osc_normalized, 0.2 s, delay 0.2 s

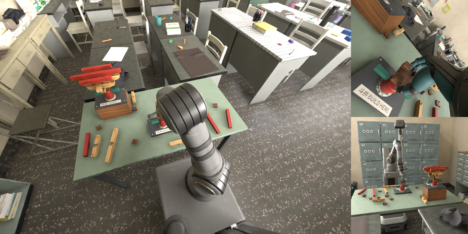R 484 85 137, -2 -3 -100, 100 1 -2, 52, tips 14 7 105, 18 72 104, 3 72 105. Base. Head -17 55. Camera 8 138 766, 55 -17 -82, -30 -96 0

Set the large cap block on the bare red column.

[0.000, 0.000, 0.000, 0.000, 0.000, 0.000, 0.06, 0.000, 0.000, 0.000, 0.000, 0.000, 0.000, 0.000, 0.000, 0.000, 0.000, 0.000, 0.000, 0.000, 0.000]
